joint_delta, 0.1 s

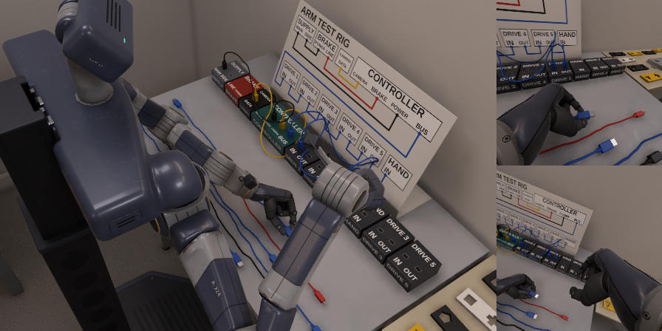R joints 89 81 -46 108 100 -93 25, 385 -339 313, 0 34 -94, 100 1 0, 15, tips 15 26 124, 15 68 125, 7 43 74, -10 41 66, -22 39 60. L joints 4 35 -82 102 -1 -66 103, 365 -196 51, -2 -65 -76, -100 2 1, 3, tips 15 -34 124, 16 -58 126, 7 -45 63, -10 -43 56, -22 -42 51. Torso joints 537. Base. Camera -115 -774 1117, 35 57 -74, 85 -53 0

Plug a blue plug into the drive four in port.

R500501501499501500500500t500500500i500500500m500500500r500500500l500500500 L482580539527625443425497t503471487i506529486m500501501r500500500l500500500 B500500500
